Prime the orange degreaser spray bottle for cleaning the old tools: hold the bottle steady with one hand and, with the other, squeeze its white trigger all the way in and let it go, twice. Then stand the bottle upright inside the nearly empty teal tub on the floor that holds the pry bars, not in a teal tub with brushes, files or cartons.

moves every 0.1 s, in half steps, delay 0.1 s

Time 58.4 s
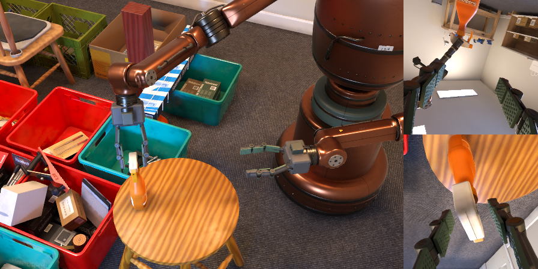C546 R447768480506588454599500512054e507710573 L536769479401500487513499401082e684757520

R502498500500500500465
hold
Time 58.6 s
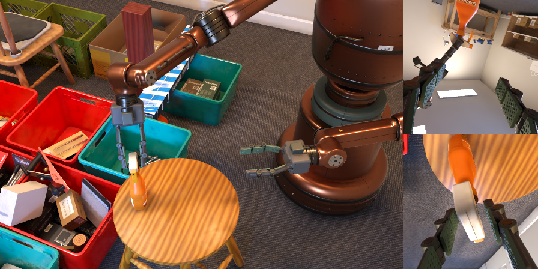C546 R447768480506588454599500512039e508710573 L536769479401500487513499401082e684757520

hold
hold
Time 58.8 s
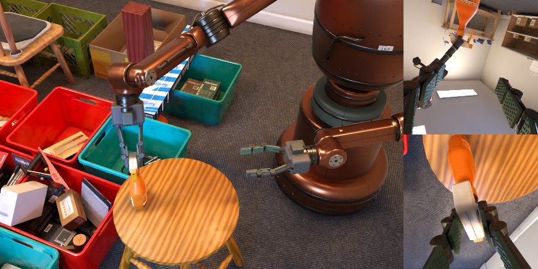C546 R447768480506588454599500512024e508710573 L536769479401500487513499401082e684757520

hold
hold
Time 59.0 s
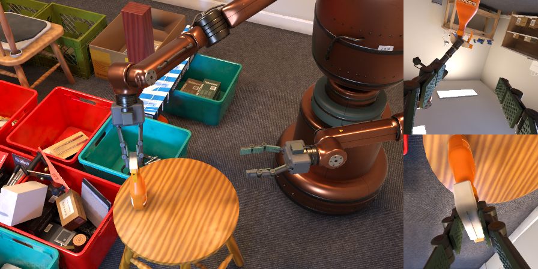C546 R447768480506588454599500512024e507710573 L536769479401500487513499401082e684757520

hold
R500498502
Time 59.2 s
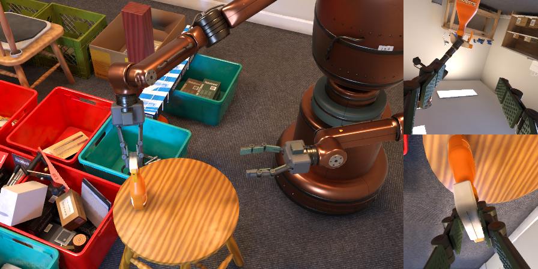C546 R447768480506588454599500512023e507710573 L536769479401500487513499401082e684757520

R502484502
R508466501
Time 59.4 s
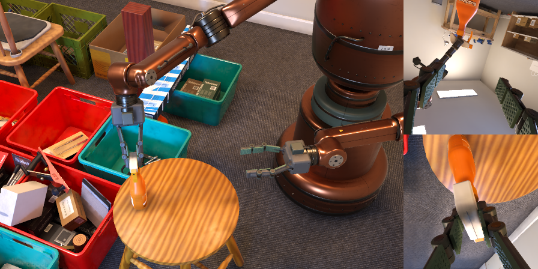C546 R447768480506588454599500512023e507710573 L536769479401500487513499401082e684757520

R528440499 L500498500
R555422498
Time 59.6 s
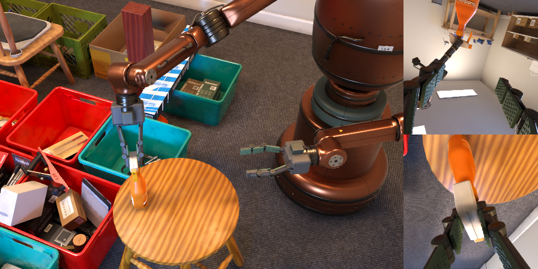C546 R447767481506589454599500512023e507710574 L536770479401500487513499401082e684757520

R586432501
R608454504498498500500
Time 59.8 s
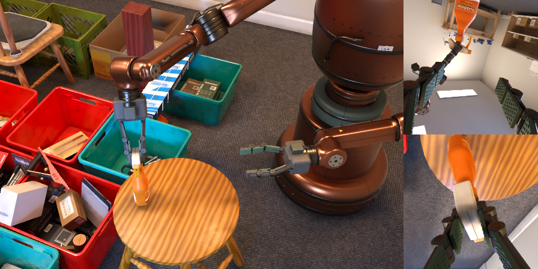C546 R450761480505589454599500512023e506711577 L536769479401500487513499401082e684757519

R624476503
R629488502
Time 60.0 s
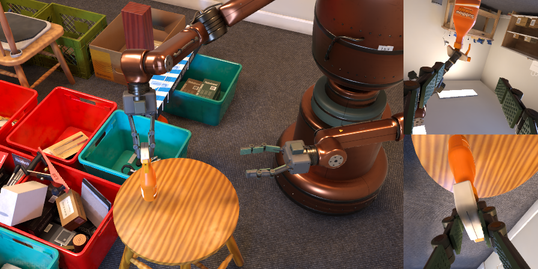C546 R459757480505589454599501512023e506715583 L536769479401500487513499401082e684757519

R631492502
R631496502
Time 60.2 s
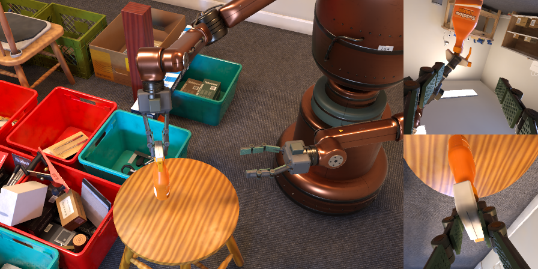C546 R470756481505589454599501512023e507719588 L536769479401500487513499401082e684757519

R631496502
R629496500
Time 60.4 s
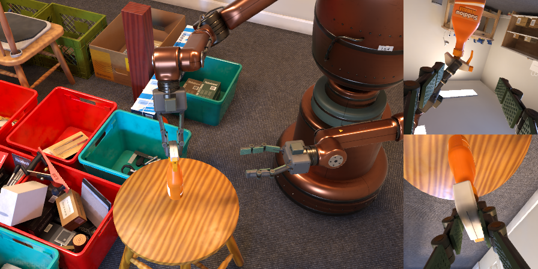C546 R481755481505589454599501513023e509723591 L536769479401500487513499401082e684757519

R629496500498498498500
R623494501
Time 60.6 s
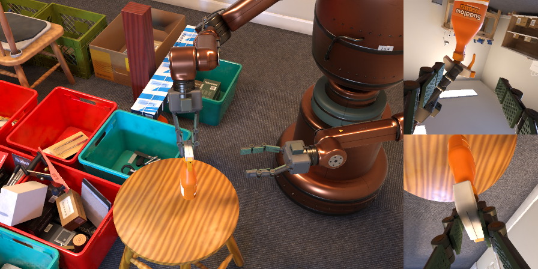C546 R492756481505589454599501513023e511727593 L536769479401500487513499401082e684757519

R610496502
R588496501
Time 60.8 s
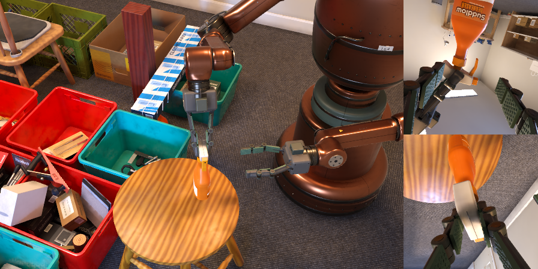C546 R503756481506588453599501513023e513730594 L536769479401500487513499401082e684757519

R554496500
R526498501
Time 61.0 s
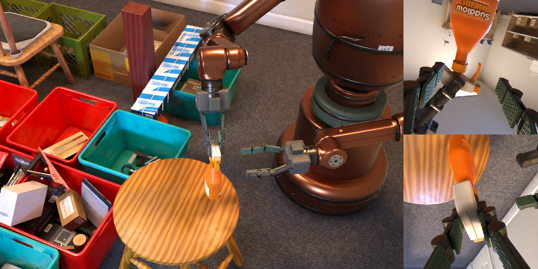C546 R511755481506588453599500513023e514732594 L536769479401500487513499401082e684757519

hold
hold
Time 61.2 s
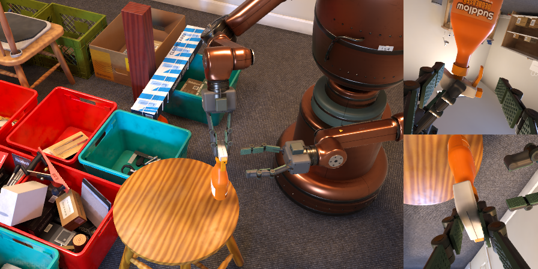C546 R514756481506588453599500513023e515733594 L536769479401500487513499401082e684757520

hold
hold
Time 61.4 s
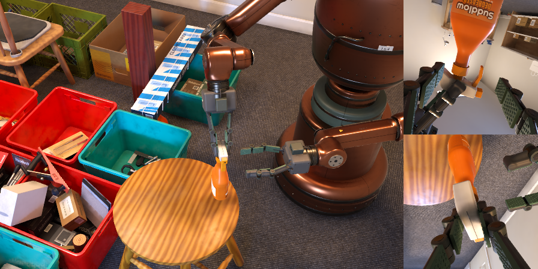C546 R514756481506588453599500513023e515733594 L536769479401500487513499401082e684757520

hold
hold
R502492500
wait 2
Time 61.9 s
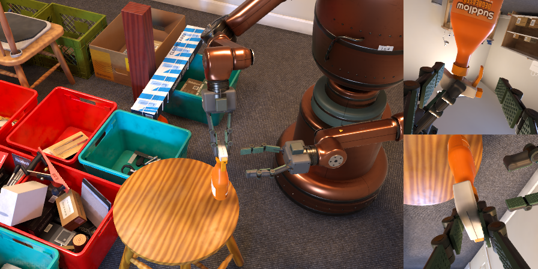C546 R514756481506588453599500513023e515733594 L536769479401500487513499401082e684757520

R500496502
hold
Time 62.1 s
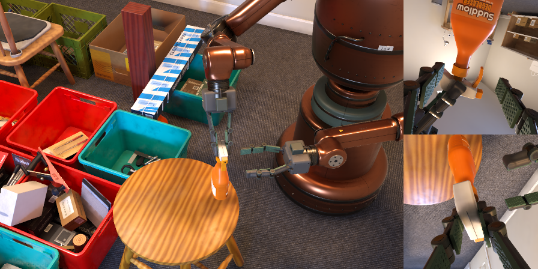C546 R514755481506588453599500513023e515733593 L536769479401500487513499401082e684757520

hold
L478498498
L452498495502500500500
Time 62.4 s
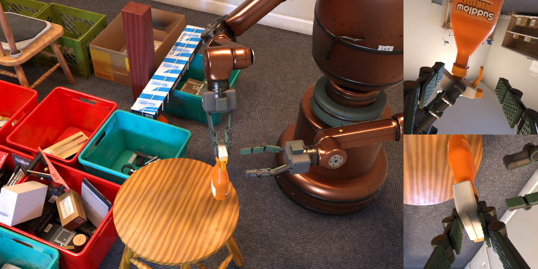C546 R514755481506588453599500513023e515733593 L536769479401500487513499401082e684757520

L420496491
L407498490
